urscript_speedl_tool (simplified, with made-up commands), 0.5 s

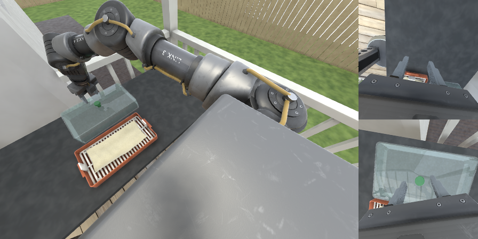R -465 464 439, -31 94 13, 38 0 93, 61. L -574 413 -28, 0 100 0, -68 0 73, 50. Base. Camera 615, 0 84 54, 100 0 0

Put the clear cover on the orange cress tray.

right: speedl(in_tool([-0.024, 0.000, 0.070, 0.00, 0.00, 0.00]), a=5)
right: rq_move(114)
left: speedl(in_tool([0.000, 0.000, 0.000, 0.00, 0.00, 0.00]), a=5)
left: rq_move(140)
set_base([0.000, 0.000, 0.000])
